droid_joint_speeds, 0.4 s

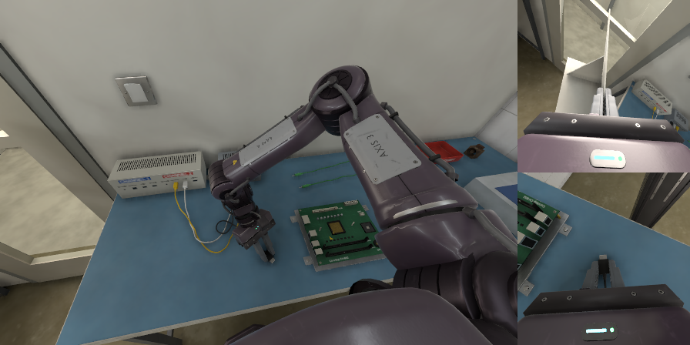R joints 103 18 -132 101 -70 36 145, 323 -151 19, -55 -18 -82, -31 95 0, 19. L joints 88 110 -54 102 -72 14 -66, 438 570 378, 77 -3 -63, 25 -91 34, 3. Torso joints 736. Base. Head -25 46. Camera 128 -31 598, 63 -29 -72, -42 -91 0

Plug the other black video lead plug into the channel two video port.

[0.41, 0.07, 0.12, 0.29, -0.05, 0.05, -0.39, 1.00, 0.00, 0.00, 0.00, 0.00, 0.00, 0.00, 0.00, 1.00, -0.001, 0.000, 0.000, 0.000, 0.00, 0.00]
